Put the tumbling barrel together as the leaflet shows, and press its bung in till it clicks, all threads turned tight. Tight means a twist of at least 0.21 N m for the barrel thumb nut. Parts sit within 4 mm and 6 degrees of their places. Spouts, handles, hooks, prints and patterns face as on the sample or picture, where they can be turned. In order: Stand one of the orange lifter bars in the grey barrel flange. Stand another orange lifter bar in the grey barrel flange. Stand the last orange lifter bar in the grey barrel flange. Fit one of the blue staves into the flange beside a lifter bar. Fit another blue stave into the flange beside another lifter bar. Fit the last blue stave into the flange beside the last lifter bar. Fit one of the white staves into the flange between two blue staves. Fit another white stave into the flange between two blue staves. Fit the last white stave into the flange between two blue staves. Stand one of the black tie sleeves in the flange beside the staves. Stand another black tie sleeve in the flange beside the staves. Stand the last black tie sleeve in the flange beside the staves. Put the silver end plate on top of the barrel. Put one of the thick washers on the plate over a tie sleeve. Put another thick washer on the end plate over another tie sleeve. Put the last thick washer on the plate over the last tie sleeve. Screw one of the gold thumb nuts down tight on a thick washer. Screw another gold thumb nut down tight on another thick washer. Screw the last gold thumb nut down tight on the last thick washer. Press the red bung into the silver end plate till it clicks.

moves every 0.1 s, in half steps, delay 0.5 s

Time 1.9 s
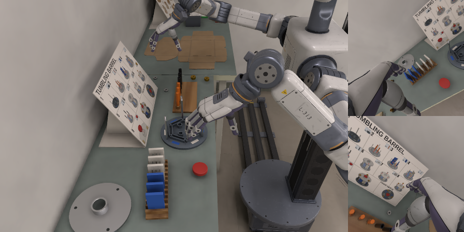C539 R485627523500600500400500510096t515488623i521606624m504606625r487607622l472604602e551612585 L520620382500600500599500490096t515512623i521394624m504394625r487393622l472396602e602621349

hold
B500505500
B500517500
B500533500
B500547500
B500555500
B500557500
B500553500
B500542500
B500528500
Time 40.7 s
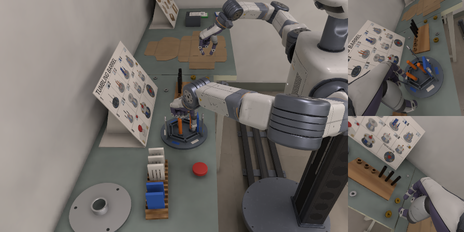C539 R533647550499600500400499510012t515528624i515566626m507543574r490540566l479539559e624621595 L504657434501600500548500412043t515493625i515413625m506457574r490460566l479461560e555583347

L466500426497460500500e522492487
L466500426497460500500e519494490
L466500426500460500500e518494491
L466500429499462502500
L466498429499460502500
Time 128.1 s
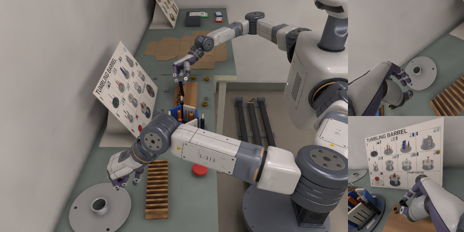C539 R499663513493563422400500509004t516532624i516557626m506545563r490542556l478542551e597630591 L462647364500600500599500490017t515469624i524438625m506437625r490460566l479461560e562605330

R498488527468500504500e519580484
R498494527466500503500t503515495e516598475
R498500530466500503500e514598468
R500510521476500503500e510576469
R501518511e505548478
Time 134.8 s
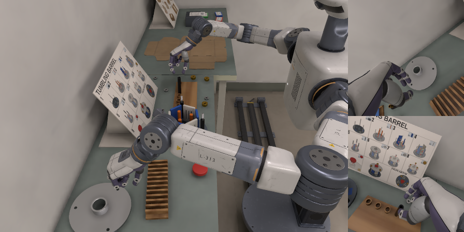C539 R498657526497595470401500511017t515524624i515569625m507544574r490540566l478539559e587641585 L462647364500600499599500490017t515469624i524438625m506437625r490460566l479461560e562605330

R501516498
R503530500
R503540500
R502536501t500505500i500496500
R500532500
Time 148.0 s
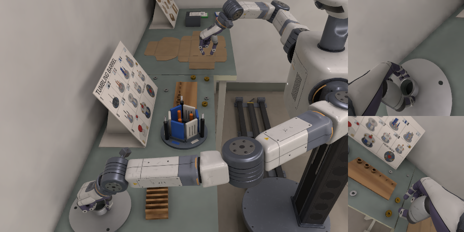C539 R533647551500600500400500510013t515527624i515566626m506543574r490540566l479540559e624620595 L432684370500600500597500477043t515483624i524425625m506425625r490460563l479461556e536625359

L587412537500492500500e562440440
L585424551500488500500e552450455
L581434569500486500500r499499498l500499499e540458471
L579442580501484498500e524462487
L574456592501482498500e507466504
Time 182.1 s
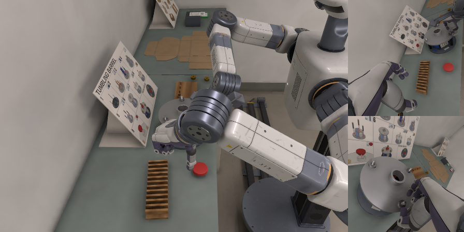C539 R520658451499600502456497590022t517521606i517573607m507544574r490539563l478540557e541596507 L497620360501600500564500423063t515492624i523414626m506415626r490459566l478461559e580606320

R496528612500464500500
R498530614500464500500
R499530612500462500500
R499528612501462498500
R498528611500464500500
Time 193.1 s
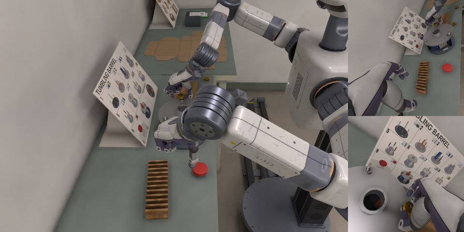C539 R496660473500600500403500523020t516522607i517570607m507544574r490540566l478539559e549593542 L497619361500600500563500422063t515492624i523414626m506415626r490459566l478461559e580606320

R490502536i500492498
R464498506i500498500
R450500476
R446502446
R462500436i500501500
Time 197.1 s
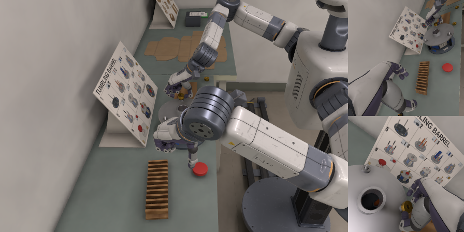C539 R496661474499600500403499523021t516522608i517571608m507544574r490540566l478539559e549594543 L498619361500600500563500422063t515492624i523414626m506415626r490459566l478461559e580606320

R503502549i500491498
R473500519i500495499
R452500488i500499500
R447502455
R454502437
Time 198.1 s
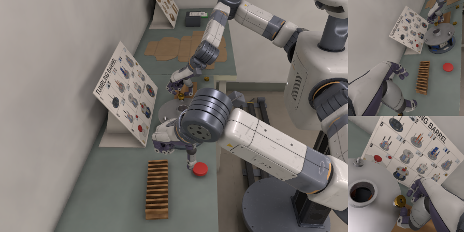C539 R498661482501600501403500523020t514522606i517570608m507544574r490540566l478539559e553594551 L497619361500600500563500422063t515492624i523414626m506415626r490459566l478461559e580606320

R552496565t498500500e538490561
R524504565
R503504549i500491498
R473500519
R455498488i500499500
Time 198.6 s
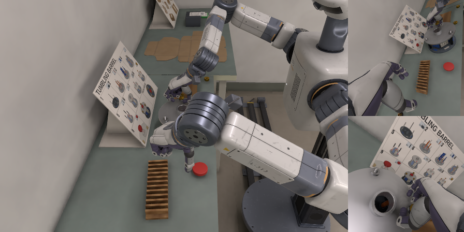C539 R499662472500600501403500523019t519524606i517570608m507544574r490540566l478539559e550593544 L496620360501600500563499422063t515492624i523414626m506415626r490459566l478461559e580606320

R447502455i500501500
R454502437
R475500434
R488500443t509503499
R512504476t505504497
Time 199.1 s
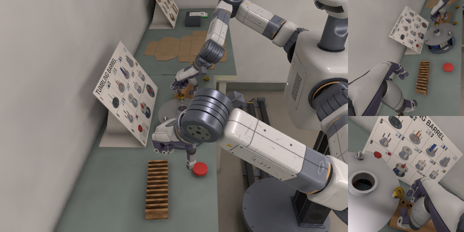C539 R502661484500600500403500523018t517523606i517570608m507544574r490540566l478539559e555593553 L497619361500600500563500422063t515492624i523414626m506415626r490459566l478461559e580606320

R543502511t501501499
R558496546
R551498564
R524502565
R508502552i500491498e529498543
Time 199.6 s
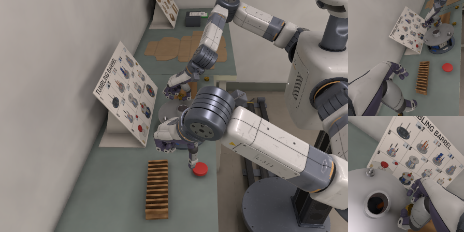C539 R496661472500600500403500523020t516523607i517571608m507544574r490540566l478539559e549594543 L497619361500600500563500422063t515492624i523414626m506415626r490459566l478461559e580606320

R497498531
Ri500499500
hold
hold
hold
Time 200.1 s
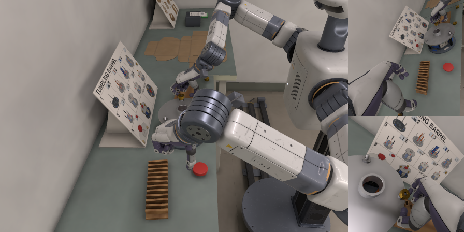C539 R505662482500600500403500523020t517524606i517574608m507544574r490540566l478539559e555593553 L496620361501600500563500422063t515492624i523414626m506415626r490459566l478461559e580606320

R478500489
R453500475
R444502452
R452502439
R474500435t504501500
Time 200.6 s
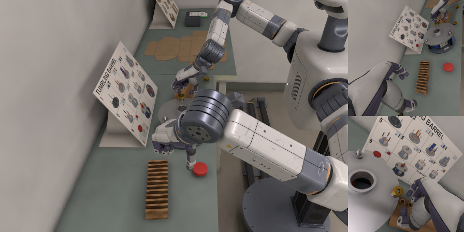C539 R504662486500600500403500523018t517524606i517570608m507544574r490540566l478539559e557593556 L497620361501600500563500422063t515492624i523414626m506415626r490459566l478461559e580606320

R489504438
R509506471t510505497
R540504508t503502499
R556496548t500501500
R554496567t498500501
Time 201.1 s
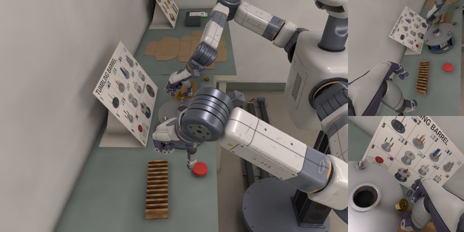C539 R497661478501600501403501523023t506519608i517570608m507544574r490540566l478539559e550594545 L498619362500600499563500422063t515492624i523414626m506415626r490459566l478461559e579606320

R524500565
R503502549t499499500i500492498e526500540
R473498516e505498507
R456500487
R448502456i500501500
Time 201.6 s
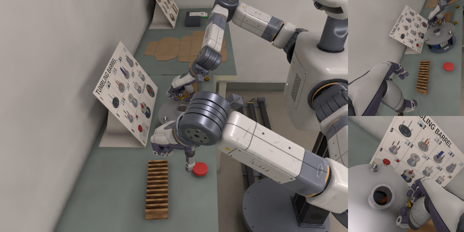C539 R501662475500600500403500523018t518524606i517571608m507544574r490540566l478539559e551593546 L497620360501600500563500422063t515492624i523414626m506415626r490459566l478461559e580606320

R456502441i500501500
R477500441
R489500448t508505499
R513504479t505505498
R540502508t501502499
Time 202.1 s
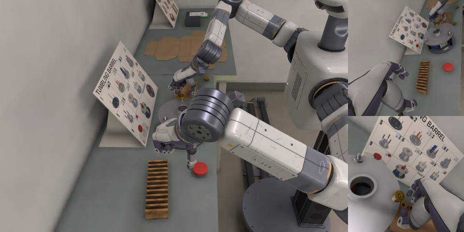C539 R500662483500600500403500523019t517523606i517570608m507544574r490540566l478539559e555593553 L497619361500600500563500422063t515492624i523414626m506415626r490459566l478461559e580606320

R553496543t499500500
R547498559
R523502562t499499500
R503504558i499492498
R479498524i500493498
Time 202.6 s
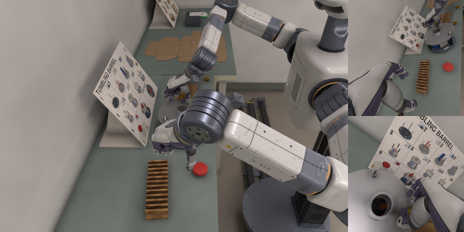C539 R497662472500600501403500523018t518524606i517571608m507544574r490540566l478539559e550593544 L496620360501600500563499422063t515492624i523414626m506415626r490459566l478461559e580606320

R458498491i500498499
R448502456i499500500
R454502440e467496440
R475500440
R491502443t511503499i500501500
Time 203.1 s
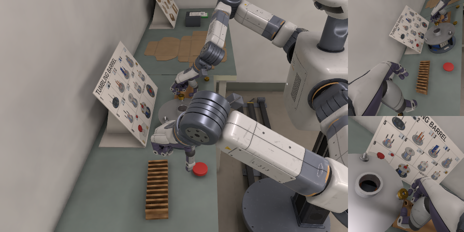C539 R504662483500600500403500523019t517524606i517572608m507544574r490540566l478539559e556593554 L496620361501600500563500422063t515492624i523414626m506415626r490459566l478461559e580606320

R511504462t517504498
R531504500t511504497
R548500546t502501499
R544496569t498499500
R508498541
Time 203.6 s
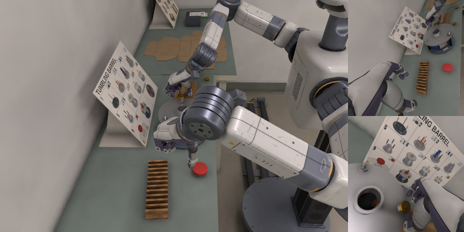C539 R497661478501600501403500523022t502520608i517570607m507544574r490540566l478539559e551593546 L498618362500600499563500422063t515492624i523414626m506415626r490459566l478461559e579606320

R479502497t498499501i500494499
R471500475
Ri500499500
hold
hold
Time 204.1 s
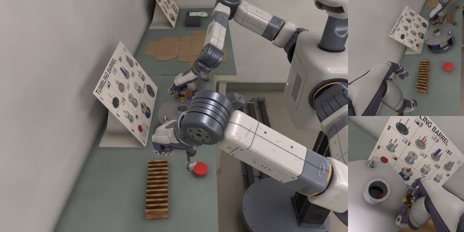C539 R503662479499600500403499523021t519524606i517576609m507544574r490540566l478539559e553592550 L497619360500600500563500422063t515492624i523414626m506415626r490459566l478461559e580606320

R502500501
hold
hold
R498502496
hold
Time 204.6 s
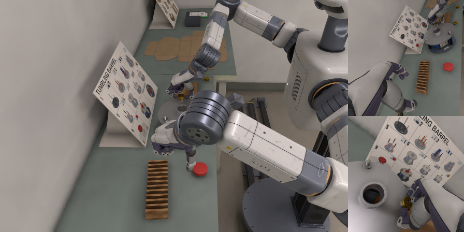C539 R499662478500600501403500523019t517523607i517570608m507544574r490540566l478539559e552593548 L497620360501600500563500422063t515492624i523414626m506415626r490459566l478461559e580606320

hold
hold
hold
R500498500500484500500
R500498500500466500500t501505500i501495500
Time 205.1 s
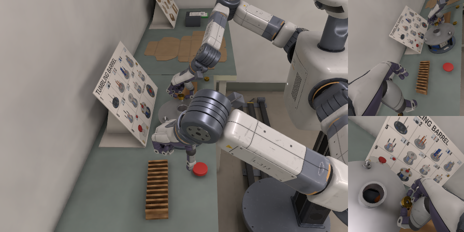C539 R499662478500600500403500523019t517523607i517570608m507544574r490540566l478539559e552593548 L497620361500600500563500422063t515492624i523414626m506415626r490459566l478461559e580606320

R500500500500444500500
R500500500500436500500
R499500502500452500500t499498500i500495500
R497500500499480502500t500505497i501493497m500500499r500500499l500500499
R498500499498512499500t500514494i502486493m500500497r500500497l501500497
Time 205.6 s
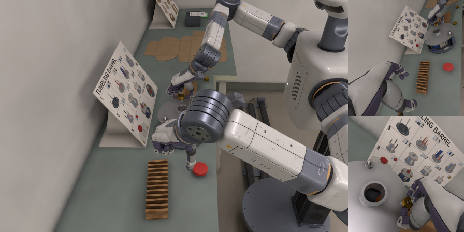C539 R499662477500600501401500513018t517524607i517569608m507544574r490540566l478539559e553594550 L497620360500600500563500422063t515492624i523414626m506415626r490459566l478461559e580606320

R501500498498532499500t501519491i503484490e490486478
R502500501500542500500t501515494i503487493m500500497r500500497
R502498501502542501500t503518492i503484491m500500497r500500497l501500498
R502498501500544500500t504520491i504481490m500500497l501500498
R500500503500544500500t505521490i504479489m500500497r500500497l500500498
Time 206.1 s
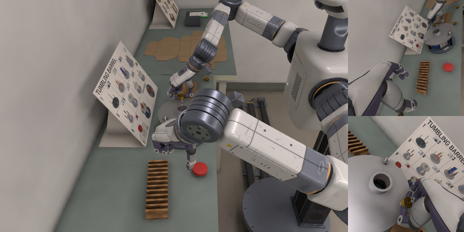C539 R499662477500600500401500485013t517526606i518564607m507544573r490540565l479539558e556596557 L497620361500600500563500422063t515492624i523414626m506415626r490459566l478461559e580606320

R502500504500544500500i504479488m500500497r500500497l500500498
R502500504501544498500t507521489m500500497l500500498
R503500503500544497500m500500497r500501498l500501498
R502500501500544497500
R502500501501544498500m500501498r500501499l500501499
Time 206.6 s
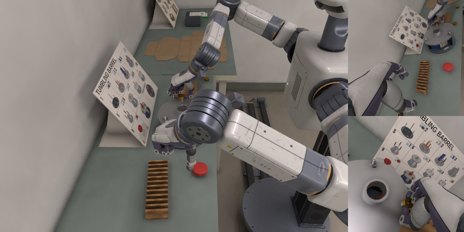C539 R499662477499600500402499520012t514528606i518565608m507544568r490540560l479539555e552593549 L497620360501600500563500422063t515492624i523414626m506415626r490459566l478461559e580606320

R503500503501542498500
R503500503500530497500t509521489r499501499l500501499
R505500504498514499500
hold
Ri501480488r500501499l500501499
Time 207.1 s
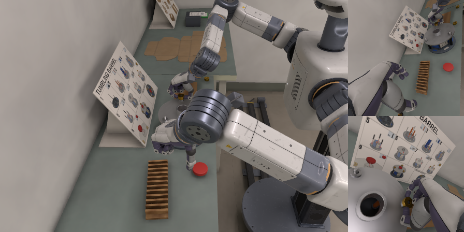C539 R499662477499600500413499550011t512528607i521564608m507544564r490541558l479540552e549592542 L497620361501600500563499422063t515492624i523414626m506415626r490459566l478461559e580606320

hold
Rt503511495i500488494
Rt499500500i501500500r500499501l500499501
Rt496496500i501503500
Rt496494501i501505500
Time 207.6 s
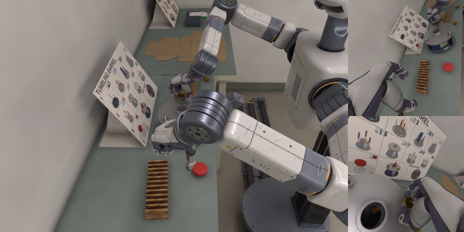C539 R499662477499600500422499563010t516529606i521564608m507545563r490542557l478541551e547592537 L496620360501600500563500422063t515492624i523414626m506415626r490459566l478461559e580606320

Rt496493500i499507500m500499503r500500502l500500501
Ri499506500m500499506r500498503l501498503
Rt500498500i497503500m500498507r500499505l501498503
Rt501501500m500499507l501498504
R501500498500492500500t502501500i498499500m499500505l501499503
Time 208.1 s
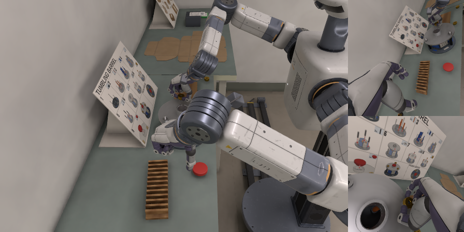C539 R499662477500600501423499564014t517527607i521566608m507545563r490541557l478541552e547592537 L497620361500600500563500422063t515492624i523414626m506415626r490459566l478461559e580606320

R500500500500476500500r500500502
R499500502500460500500i499500500m500500502r500500502l500500502
R499500502500446500500m500500501r500500502l500500502
R500500500500436500500t500505500i500495500r500501503l500501502e526500553
R500500500500432500500
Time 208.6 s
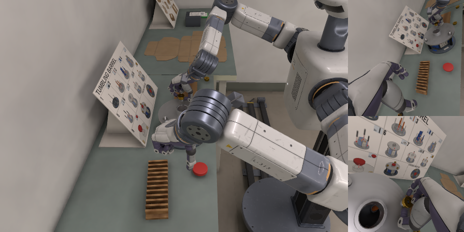C539 R500662477500600500422500563019t516523607i518571608m507543571r490540562l479539556e547593537 L497620361500600500563500422063t515492624i523414626m506415626r490459566l478461559e580606320

R500500500500446500500i500495500
R499500502500470500500t500500499i500495500
R499500502498498499500t500501498i501496498
R500500500498520499500t500508496i502490495m500500497r500500497l500500498
R501500498500532500500t501516493i503485491
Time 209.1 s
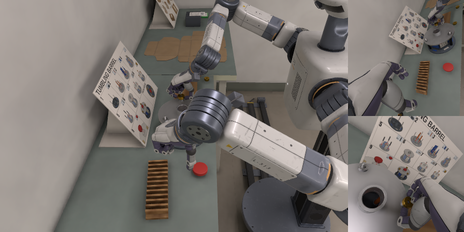C539 R499662477500600501402500521014t517526607i517567608m506543574r490540566l479539559e552593548 L497620361500600500563500422063t515492624i523414626m506415626r490459566l478461559e580606320

R501498498500536500500t501518493i503484491m500500497r500500497l501500497
R500498500500536500500t503519492i504482491m500500497r500500497
R500496500500536500500t504520492i504481490m500500497r500500497l501501498
R500498500502536501500t505520491m500500497r500500497l501501498
R502498501502536501500i504481489m500500497r500500497l500500498
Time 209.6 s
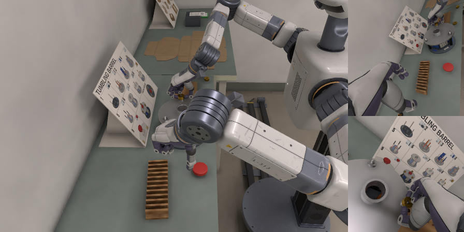C539 R499662478500600500402500519011t517527606i518564607m506543572r490541564l478539558e552593549 L497620361501600500563500422063t515492624i523414626m506415626r490459566l478461559e580606320

R502498501500536500500m500500497l500500498
R503498503500536500500m500500497r500501497l500500498
R505498504500528500500
R505498504500516500500m500501498l500501498
Rr499501498
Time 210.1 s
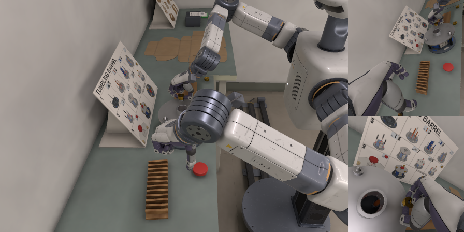C539 R499662477500600500411500545010t514529606i518563607m506543568r490541560l479540555e549593543 L497620361500600500563500422063t515492624i523414626m506415626r490459566l478461559e580606320

hold
hold
Rt499508497i501491496
Rt497498501i500501501r501500501
Rt497496501i500503500
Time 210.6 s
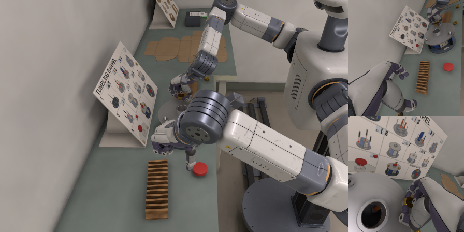C539 R499662477500600500422500563008t516530606i519563607m506544564r490541557l479541552e547593537 L496620360501600500563500422063t515492624i523414626m506415626r490459566l478461559e580606320

Rt497494501i500505500
Rt496492500i499507499m500499503r500499502l500499501
Rt497493500i498507499m500500506r499500504l501497503
Rt499497500i498505500m500500506r499499503l500499505
Rt501500500i499501500m500500506l500499504
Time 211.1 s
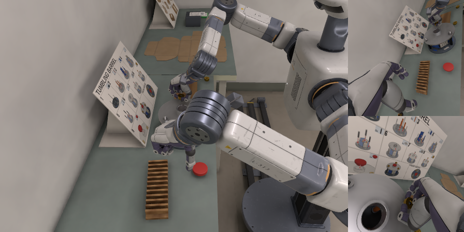C539 R499662477500600500423500563008t520530606i519563608m506544564r490542557l478541551e547593536 L496620360501600500563500422063t515492624i523414626m506415626r490459566l478461559e580606320

R500500500500492500500m500499505r500499505l500499503
R500500500500476500500t501501500l500500502
R499500502500458500500m500500502r500500504l501500502
R499500502500444500500r500500502
R499500502500434500500t500505500i500496501l501500502
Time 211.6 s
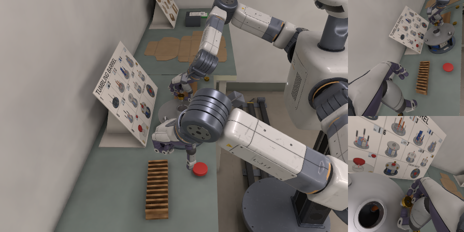C539 R500662477500600500423500563021t516522607i517572607m506544570r490541561l478539556e547593537 L497620361500600500563500422063t515492624i523414626m506415626r490459566l478461559e580606320

R500500500500430500500r500500501e529506559
R500500500500444500500i500495501
R500498500499470502500t500498500i501495500
R499500502499498502500i501494500
R500500500498520499500t500502499i501496498
